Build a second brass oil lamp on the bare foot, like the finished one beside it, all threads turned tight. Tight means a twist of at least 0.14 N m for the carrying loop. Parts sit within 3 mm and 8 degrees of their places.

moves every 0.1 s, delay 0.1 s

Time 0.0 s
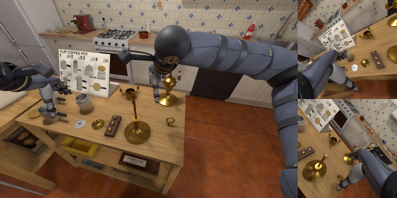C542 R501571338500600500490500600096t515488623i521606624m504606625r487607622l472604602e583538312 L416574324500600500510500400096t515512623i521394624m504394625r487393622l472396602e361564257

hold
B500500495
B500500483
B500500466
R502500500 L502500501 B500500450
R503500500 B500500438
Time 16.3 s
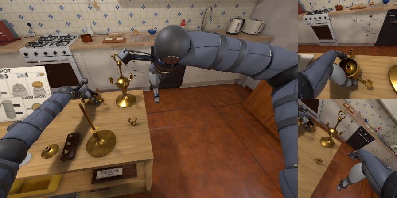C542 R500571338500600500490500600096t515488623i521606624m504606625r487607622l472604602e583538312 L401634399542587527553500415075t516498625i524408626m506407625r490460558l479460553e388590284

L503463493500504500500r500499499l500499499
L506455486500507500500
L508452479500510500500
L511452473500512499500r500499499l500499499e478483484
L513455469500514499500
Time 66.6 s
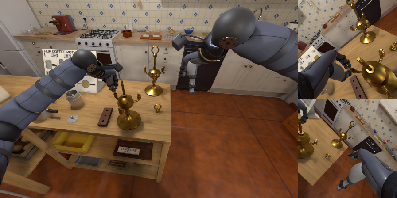C542 R531565342500600500490500600096t515488623i521606624m504606625r487607622l472604602e608542296 L451591367501600503487503401009t515465624i523441625m506442625r490457556l478458550e390573293

hold
L500501500t501484495i499507498m500508497
L499503501499500500500t501483494i499508497m500509496
L499505501498500499500
L500505500
L500505500t501483494
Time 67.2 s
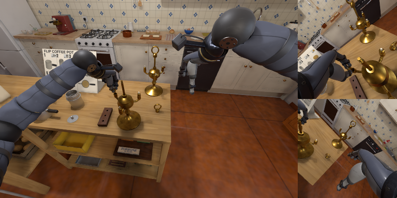C542 R531565342500600500490500600096t515488623i521606624m504606625r487607622l472604602e608542296 L450592367502600501487501401008t515465624i524442625m507441625r490457556l478458550e390574293

L500505500
L500505500
L500505499
L500505499
L500505500
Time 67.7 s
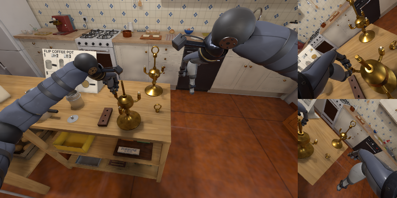C542 R531565342500600500490500600096t515488623i521606624m504606625r487607622l472604602e608542296 L450595367502600501487501401008t515465624i524442625m507441625r490457556l478458550e389576292

L500504500
hold
hold
hold
Lt500491498i499504499m499505498
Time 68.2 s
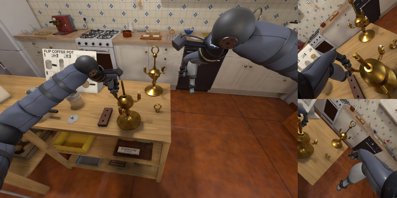C542 R531565342500600500490500600096t515488623i521606624m504606625r487607622l472604602e608542296 L450596367502600501487502401008t515465624i524442625m507441625r490457556l478458550e389576292

Lt500501500i500501500m500501500
Lt500501500i500498500m500498500
Lt500502500i500497500m500497500
Lt500503500i500496500m500496500
Lt500505500i500495500m500493500r500501502l500501501
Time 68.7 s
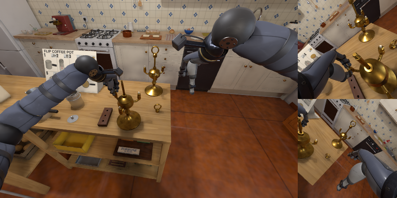C542 R531565342500600500490500600096t515488623i521606624m504606625r487607622l472604602e608542296 L450596367502600501487501401015t515468624i524438625m507438626r490457556l478458550e389576292

Lm500495500r500504504l501502505
Li500497500r500501505l500501504
Lr500501503l501502504
Lr500499504l501501504
L500499500l501501504
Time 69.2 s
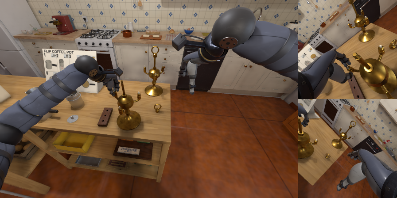C542 R531565342500600500490500600096t515488623i521606624m504606625r487607622l472604602e608542296 L450596367502600501487501401023t515472624i524434625m507433626r490459562l479461556e389576292

Lr500499503
L500497500r500500502
L500494500l500500501
L500488500r500501501
L500480499r500501501
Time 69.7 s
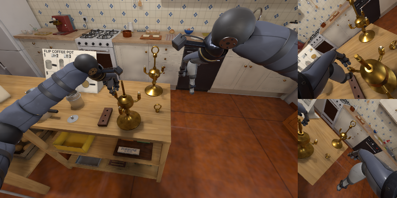C542 R531565342500600500490500600096t515488623i521606624m504606625r487607622l472604602e608542296 L450594367502600501487501401024t515472624i524434625m507433626r490459565l479461559e390575292

L500477499e500484504
L500480500e501486504
L499486500
hold
hold
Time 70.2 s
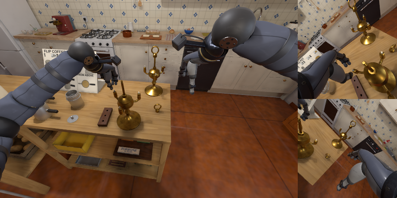C542 R531564342500600500490500600096t515488623i521606624m504606625r487607622l472604602e607542296 L450585367502600501487502401024t515472624i524434625m507433626r490460566l479461560e390570294

hold
Lt500502500i500498501
Lt500510502i500488503m500494501r500501505l500500501
Lt500523502i499478502m499481502r499499525l501502514
Lt500532500i497468499m498471502r497474550l499490538
Lt500529497i497473496m498470499r497443549l494458546
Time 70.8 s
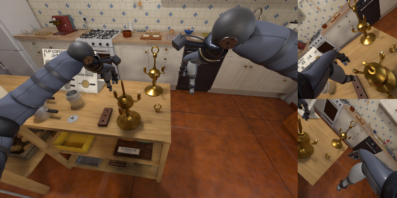C542 R531564342500600500490500600096t515488623i521606624m504606625r487607622l472604602e608542296 L450585367502600501487501401067t515495627i523410628m506415628r489458596l480463578e390570294

Lm498479497r499443527l492436526
Lr500464505l495450504
Lr500483498l500478495
Lr500490498l500492496
R503496500 L502495502t500492501i500513501m500509500r500507499l500507503
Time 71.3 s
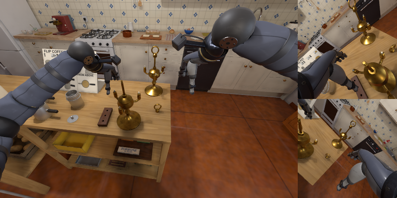C542 R531564342500600500490500600096t515488623i521606624m504606625r487607622l472604602e608542296 L450585367502600501487501401096t515512623i521395624m504394625r487395622l473399604e390570294

R508490501 L504488505t500489501i500517501m500513500l500510504
R515483502 L510488512499499501500t500486501i500515501m500513500r500511500l500512504
R521477502 L520496522499498501500t500488500i500513500m500512500r500511500l500513501
R524473503 L530507530500498501500t500488500i500513500m500512500r500512500
R524473504 L536514532500498500500t500488500i500512500m500512500r500511500
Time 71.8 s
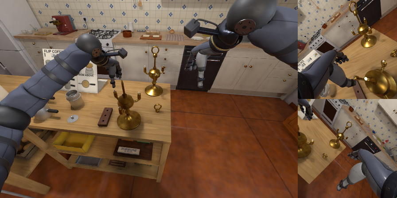C542 R539555343500600500490500600096t515488623i521606624m504606625r487607622l472604602e611540292 L458583376501600500489500401062t515493624i521419625m504414625r488414622l473421610e401567301

R520476503 L541518528500497500500t500488500i500506500m500512500r500512500l499500499
R515482501 L544520523501496500500t500489500i500505500m500511500r500511500l499503500
R509489500 L546522515501496501500t500496500i500504500m500505500r500505500l500504500
R504495500 L547524507501496501500t500497500m500503500r500503500l500504500
L547525499501496500500i500501500e535506506
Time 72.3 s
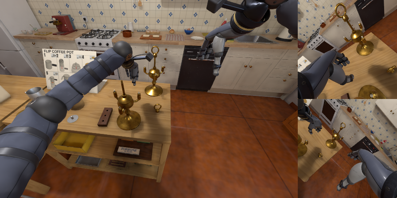C542 R546547344500600500490500600096t515488623i521606624m504606625r487607622l472604602e612539290 L479592386500600499494499400038t515481625i521428625m504427625r488426622l472425609e419567308

L546526492501496500500t501491498i500504499m500503499e530507503
L543527485501496500500t500497500i500502500m500501500
L541528480500496500500t501490498i500505499m500503499
L537529479500497500500t499503501i500498501m500499501e519505500
L531531480500497500500e515495502
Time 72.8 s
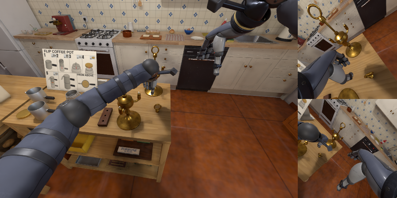C542 R546547344500600500490500600096t515488623i521606624m504606625r487607622l472604602e612539290 L504609378500600500502500400026t516472623i521432625m504430625r488428622l472426609e437573309

L521529485500497500500e510491502
L511522492t500502500e506496501
L503514498500499500500e503501500
hold
L500501500
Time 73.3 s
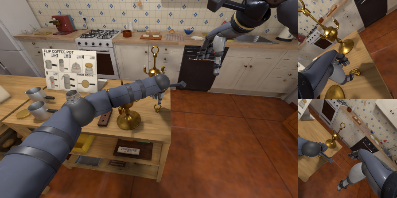C542 R546547344500600500490500600096t515488623i521606624m504606625r487607622l472604602e612538290 L510619374500600500505500400034t515478624i521429626m504428626r488428622l472426609e440571309

hold
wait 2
L499510499
L499520499
L499527500
L500527500
